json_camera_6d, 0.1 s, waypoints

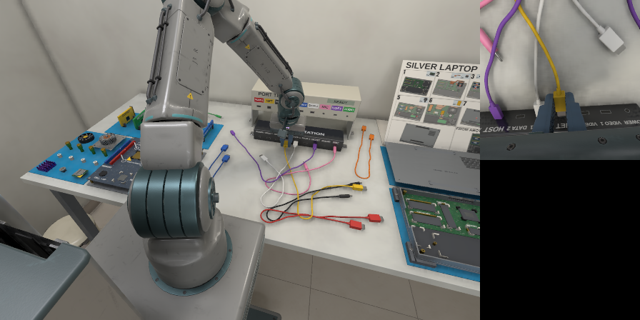R 167 -62 862, 10 58 81, -97 -14 22, 14. Base. Camera 550, -3 -76 -64
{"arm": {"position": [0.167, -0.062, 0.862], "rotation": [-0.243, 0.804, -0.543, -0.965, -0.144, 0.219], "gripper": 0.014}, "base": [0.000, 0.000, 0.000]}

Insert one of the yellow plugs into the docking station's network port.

{"arm": {"position": [0.167, -0.057, 0.874], "rotation": [-0.264, 0.802, -0.536, -0.959, -0.161, 0.232], "gripper": 0.000}, "base": [0.000, 0.000, 0.000]}
